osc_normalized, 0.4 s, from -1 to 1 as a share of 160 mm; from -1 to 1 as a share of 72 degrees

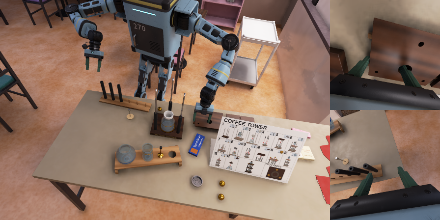R 456 -198 216, 55 15 -82, 26 -96 0, 70. L 352 570 24, 21 6 -98, -31 95 0, 84. Base. Camera 1191 670 993, -61 -27 -74, -45 89 5

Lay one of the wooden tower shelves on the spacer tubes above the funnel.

[0.000, 0.000, 0.000, 0.000, 0.000, 0.000, -0.27, 0.002, 0.000, 0.020, 0.000, 0.000, 0.000, -0.27, 0.000, 0.000, 0.000]
